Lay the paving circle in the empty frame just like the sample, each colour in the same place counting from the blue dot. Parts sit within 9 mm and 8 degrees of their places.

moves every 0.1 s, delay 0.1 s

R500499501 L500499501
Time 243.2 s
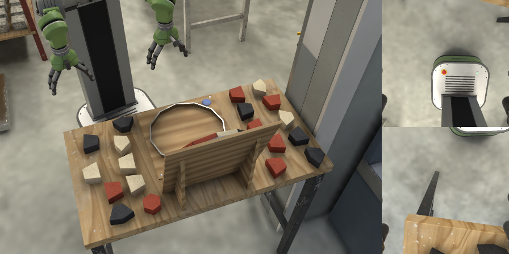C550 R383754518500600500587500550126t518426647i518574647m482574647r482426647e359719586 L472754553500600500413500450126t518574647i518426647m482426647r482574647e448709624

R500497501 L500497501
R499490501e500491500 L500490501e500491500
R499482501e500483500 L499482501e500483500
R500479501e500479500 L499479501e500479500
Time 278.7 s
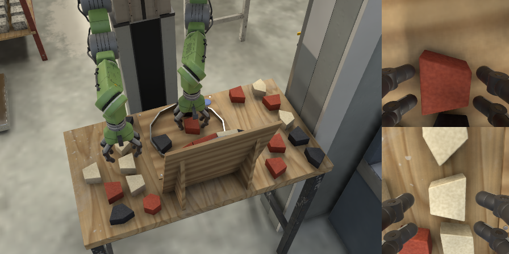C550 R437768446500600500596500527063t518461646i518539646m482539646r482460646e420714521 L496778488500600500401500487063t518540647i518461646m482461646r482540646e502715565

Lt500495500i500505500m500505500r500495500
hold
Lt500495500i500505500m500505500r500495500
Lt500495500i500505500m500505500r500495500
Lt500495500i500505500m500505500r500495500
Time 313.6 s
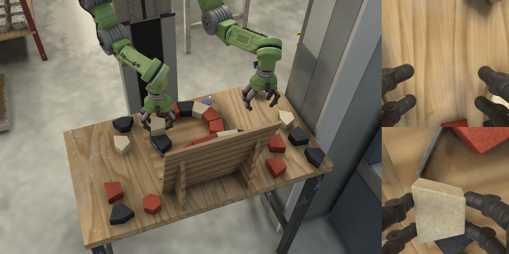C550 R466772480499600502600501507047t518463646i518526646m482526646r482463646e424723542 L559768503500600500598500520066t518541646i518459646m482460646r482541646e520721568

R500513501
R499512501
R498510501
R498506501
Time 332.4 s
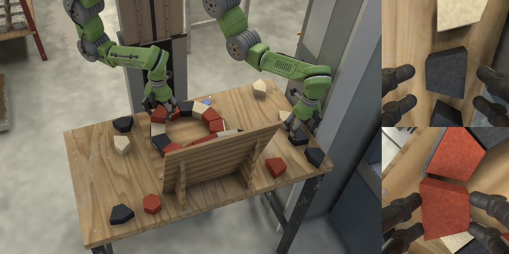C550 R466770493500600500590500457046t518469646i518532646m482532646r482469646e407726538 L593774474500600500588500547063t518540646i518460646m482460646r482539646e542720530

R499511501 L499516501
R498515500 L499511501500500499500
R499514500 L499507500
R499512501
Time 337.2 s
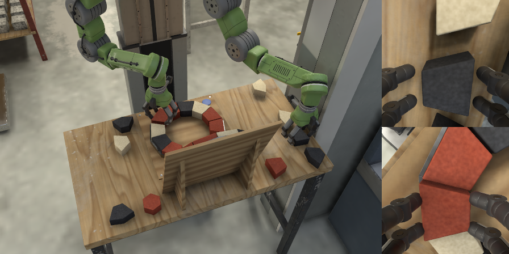C550 R467776494501600503590501457046t518470646i518532646m482532646r482469646e406727539 L593780474500600500589500547063t518540646i518460646m482460646r482539646e541722531

R498504501
hold
hold
R499501501t500515496i500476493m500476493r500522494 Lt500497500i500503500m500503500r500497500
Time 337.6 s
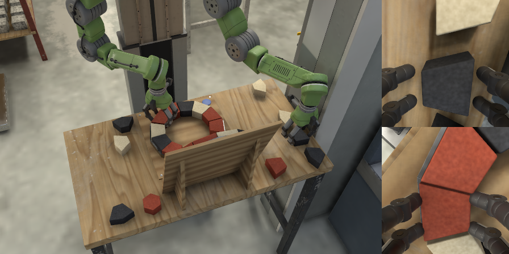C550 R467778494501600503590500457046t518470646i518532646m482532646r482469646e406727539 L593780474500600500588500547063t518540646i518460646m482460646r482539646e541722531

Rt500505499i500492499m500492499r500508499 Lt500495500i500505500m500505500r500495500
Rt500499500i500501500m500501500r500499500
Rt500499500i500501500m500501500r500499500 Lt500495500i500505500m500505500r500495500
Rt500499500i500502500m500502500r500499500 Lt500495500i500505500m500505500r500495500
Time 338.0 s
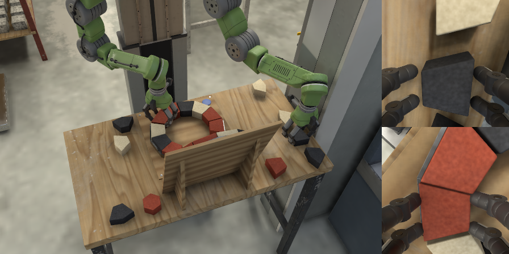C550 R467778494501600503590500457050t518468647i518534647m482533646r482468647e406727539 L593780474500600500589500547055t518535646i518464646m482464646r482535646e541722531

Rt500498500i500502500m500502500r500498500 Li500505500m500505500
Rt500494500i500505500m500505500r500494500 Lt500501500i500501500m500505500r500501500
Rt500494500i500505500m500505500 Lt500493498i500511498m500510498r500490498
Ri500503500m500503500 Lt500484496i500522494m500521494r500478494
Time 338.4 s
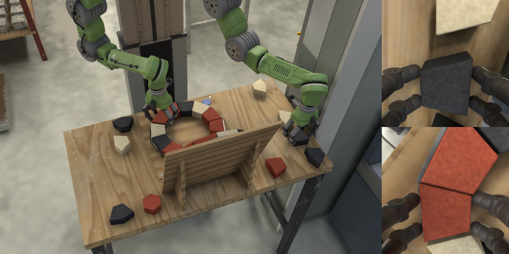C550 R467778494501600503590501457057t518464647i518537647m482537646r482464647e406727539 L593780474500600500589500547051t518534647i518467647m482468647r482534646e541722531

Lt500477493i500530490m500529490r500468490
R499498501 L500497501t500478494
R499493501 L499491501t500479494
R499487500 L499483501i500530490m500529490
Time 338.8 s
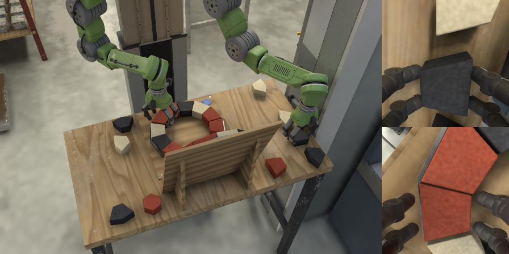C550 R467777494501600503590501457062t518461647i518539647m482539646r482461647e406727539 L593779474500600500588500547046t518531646i518469646m482469646r482531646e541721531

R499483496500498500500 L499478500
R498482490500495500500 L496476500500501500500
R496484474499489500500 L484479500500505500500
R494489459499482500500 L470483499500510500500
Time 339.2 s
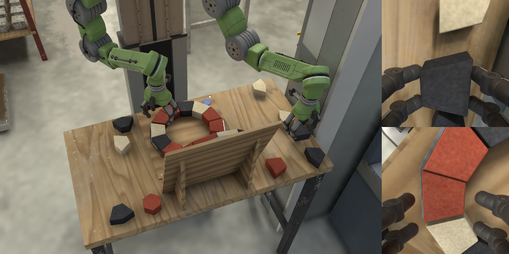C550 R466770488501600503593500464062t518461647i518539647m482539646r482461647e410727537 L591770474501600500590500544046t518531646i518469646m482469646r482531646e540720531

R492493448499477500500 L453487498501516500500
R491496443499475500500 L441490498501520500500
R491498441498474500500 L434494498500522500500
R491499442498473500500 L432496498500523501500
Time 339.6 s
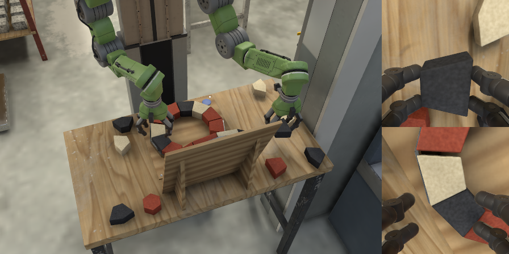C550 R463768465500600503600500499062t518461647i518539647m482539646r482461647e423726526 L568766473501600500598499519046t518531646i518469646m482469646r482531646e529723537

R492499442498473500500 L432497498500524501500
R492499441498473500500 L433499498500523501500
R493499441498473500500 L432501498500523501500
R493499442498474500500 L433502498501523501500
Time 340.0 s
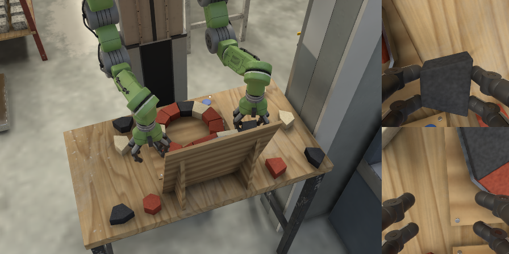C550 R459768440500600502593499537062t518461647i518539647m482539646r482461647e431724508 L540766472501600500599499485046t518531646i518469646m482469646r482531646e521724544

R493499446498476500500 L438502498500522501500
R494499452498479500500 L445501498500519501500
R496499468498485500500 L461501500500513501500
R498499483499491500500 L479500501500507501500
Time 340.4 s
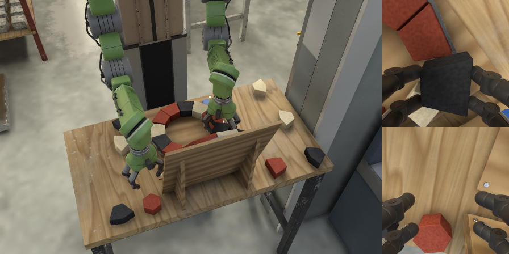C550 R457768420500600501578499563062t518461647i518539647m482539646r482461647e434719492 L518767471501600500591499459046t518531646i518469646m482469646r482531646e517724546

R500500495499496500500 L492500501500503501500
R501499500
hold
hold
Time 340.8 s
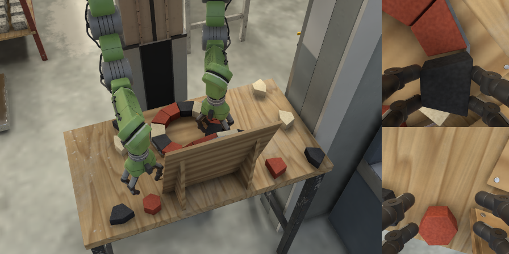C550 R456768418500600500576500565062t518461647i518539647m482539646r482461647e434718491 L516767471500600500590500457046t518531646i518469646m482469646r482531646e517724545

hold
L499499501
hold
R501499501
hold
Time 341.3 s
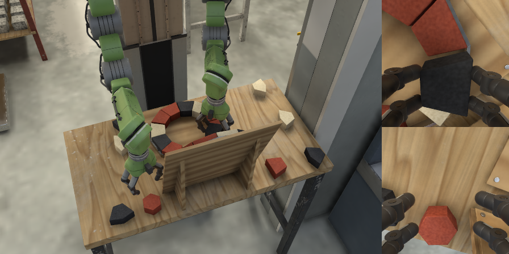C550 R457768418500600500576500565062t518461647i518539647m482539646r482461647e434719491 L515767471500600500590500457046t518531646i518469646m482469646r482531646e517724545

hold
hold
R501501499499493500500 L501500500
R502503496497483501500 L501501500500501500500
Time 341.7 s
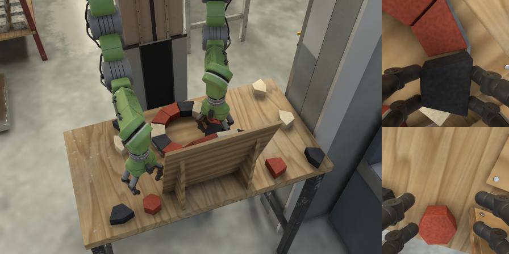C550 R457768418500600500575500566062t518461647i518539647m482539646r482461647e435719491 L515767471500600500590500457046t518531646i518469646m482469646r482531646e517724545

R504504492494471501500 L500503500
R506505489492461501500 L500505500
R507506488491454501500 L500508501
R507508487491451502500 L500510501
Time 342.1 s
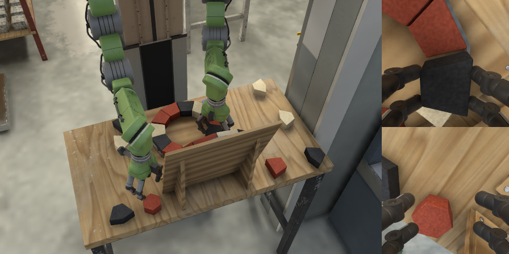C550 R459771413500600491537508593062t518461647i518539647m482539646r482461647e435719492 L516770470500600500590500456046t518531646i518469646m482469646r482531646e517725545

R506509487491452502500 L500513501
R505509488491456501500 L500513501
R504510491493466501500 L500512501
R502511494495477501500 L501510500499500500500
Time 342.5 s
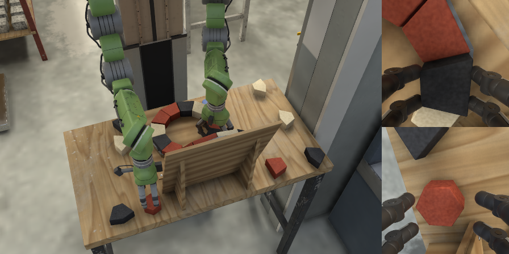C550 R462775407507598482471520594062t518461647i518539647m482539646r482461647e434720492 L516776470500600501590500456046t518531646i518469646m482469646r482531646e517726546

R501512498497489500500 L501506501
R500513501 L500503501
R500510501
R500506502500500500500
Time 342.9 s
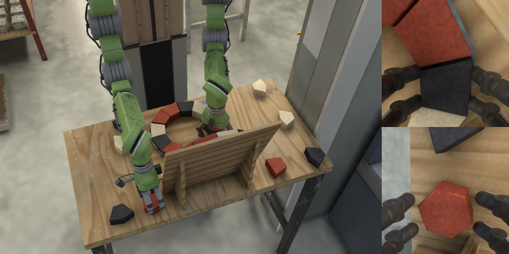C550 R462780406509597480458522588062t518461647i518539647m482539646r482461647e434721493 L516779470500600500590500456046t518531646i518469646m482469646r482531646e517727547

R499502504
R497500507
R495499511
R493499514
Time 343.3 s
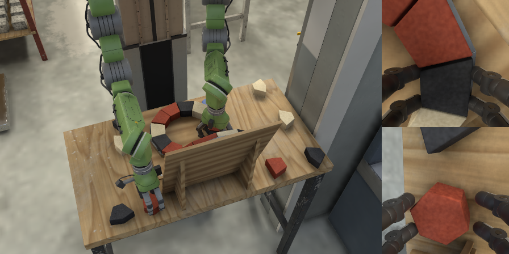C550 R462781408509597480458522588062t518461647i518539647m482539646r482460647e433722495 L516779470500600500590500456046t518531646i518469646m482469646r482531646e517727547

R493499516r500501500
R493499516t500501500
R494499513
R496499509r500502500
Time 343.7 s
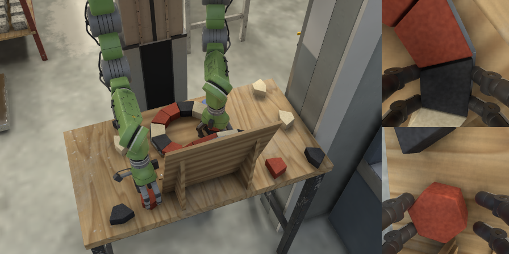C550 R459781414509597480458522588063t518460647i518539647m482539646r482460647e431724501 L516779470500600500590500456046t518531646i518469646m482469646r482531646e517727547

R498493504t500502500
R500485500501501500500
R501474498506507502500t500501500
R502469497512514504500r500499500
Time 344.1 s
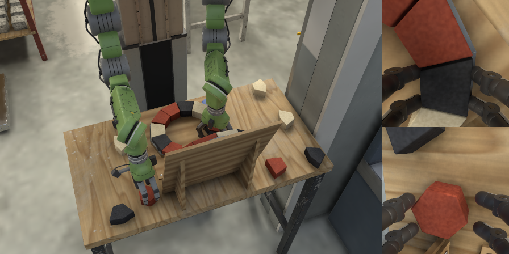C550 R458777415509598481459521589061t518462647i518539647m482539646r482462647e431722499 L516779470500600500590500456046t518531646i518469646m482469646r482531646e517727547

R502474497514517505500t500499500r500499500
R502483497514517504500
R502491499509511503500
hold
